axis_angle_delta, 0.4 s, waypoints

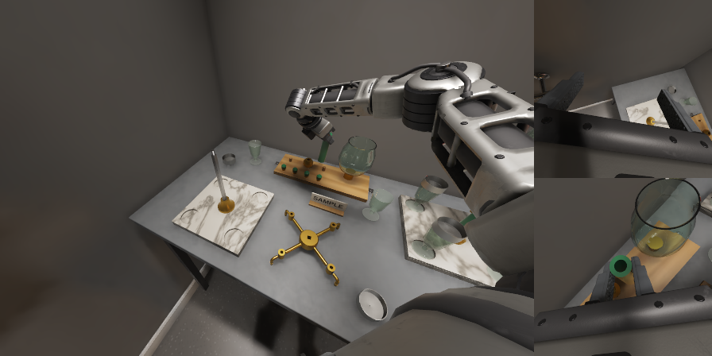R 575 -429 177, 9 -70 -71, -99 -12 0, 26. L 472 234 546, 67 21 -71, 29 -96 0, 110. Base. Head -20 43. Camera 118 -29 510, 69 -25 -68, -35 -94 0

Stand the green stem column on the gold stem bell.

right position: -1.4 12.8 7.0; rotation: -0.01 0.01 1.00 21.7; gripper: 1.6
left position: 0.0 0.0 0.0
base: 0.0 0.0 0.0
